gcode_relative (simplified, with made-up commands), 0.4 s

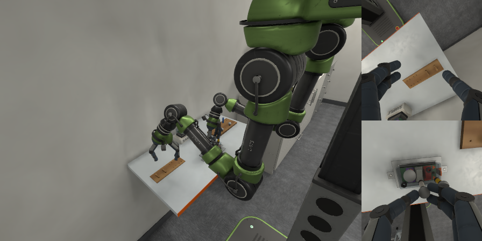R 432 -54 978, 2 -12 -99, 0 -99 12, 13, tips 0 -13 142, 12 18 146, -12 15 145. L 449 294 1060, -1 0 -100, 64 77 -1, 76, tips 0 47 145, 12 -46 147, -12 -46 147. Base. Camera -68 627 1611, 65 -56 -51, -69 -72 -9

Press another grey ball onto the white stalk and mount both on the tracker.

T1 G91 G1 X7.1 Y-25.7 Z39.0 A0.6 B-0.8 C-1.5 S28.0
T1 M100 (thumb) 0.0 -8.6 2.1
T1 M100 (index) 0.0 4.2 0.1
T1 M100 (middle) 0.0 6.1 1.1
T2 G91 G1 X-0.5 Y-0.1 Z0.2 A0.0 B0.0 C0.0 S76.4
